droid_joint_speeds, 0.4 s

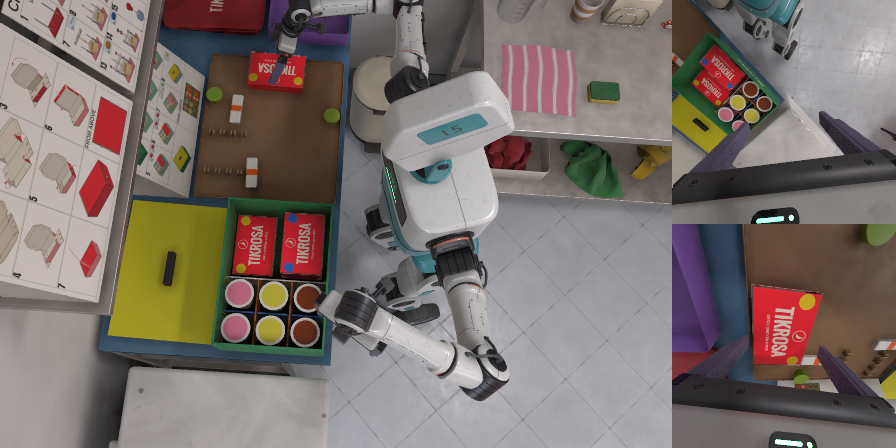R joints 121 113 -123 103 -98 69 -168, 346 -576 99, 34 3 -94, 30 94 14, 128. L joints 165 52 -126 93 -47 115 -104, 336 330 494, 0 0 -100, -64 77 0, 128. Torso joints 396. Base. Camera 435 482 1836, -9 -28 -96, -98 22 3

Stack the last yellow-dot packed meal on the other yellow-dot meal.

[-0.42, -0.17, -0.08, -0.11, 0.11, -0.50, 0.00, 0.14, 0.00, 0.00, 0.00, 0.00, 0.00, 0.00, 0.00, 0.00, -0.001, 0.000, 0.000, 0.000]
